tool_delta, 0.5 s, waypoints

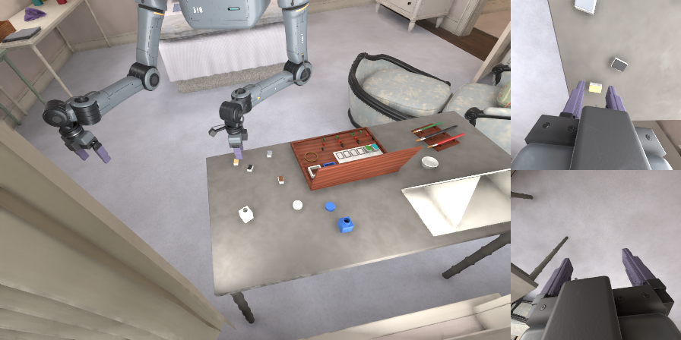R -683 621 649, 0 100 0, -97 0 23, 94. L -132 724 731, 1 100 -1, -3 0 -100, 42. Base. Camera 789, -7 75 65, 100 9 0

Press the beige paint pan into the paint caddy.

R500499500500500500500 L477502503500499500500 B500500500
